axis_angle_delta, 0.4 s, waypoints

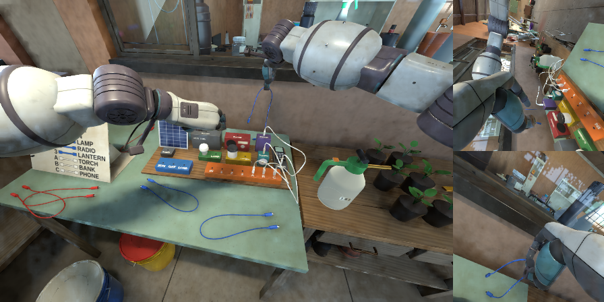R 1003 -67 308, 18 -2 -98, 97 -15 18, 0, tips 24 48 134, 28 64 136, 9 55 80. L 648 117 307, 72 -5 -69, -5 99 -13, 12, tips 21 -35 153, 23 -81 155, 9 -54 93. Base. Camera 230 12 586, 74 10 -66, 14 -99 0

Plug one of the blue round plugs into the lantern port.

right position: -2.9 0.8 13.6; rotation: -0.11 -0.59 0.80 7.7; thumb: 0.1 0.5 -0.2; index: 0.1 -0.4 -0.2; middle: 0.0 0.0 0.0
left position: 0.0 0.0 0.0; rotation: 0.66 -0.15 0.74 0.1; gripper: 1.2; thumb: 0.0 0.1 0.0; index: 0.0 0.0 0.0; middle: 0.0 0.0 0.0
base: 0.0 0.0 0.0
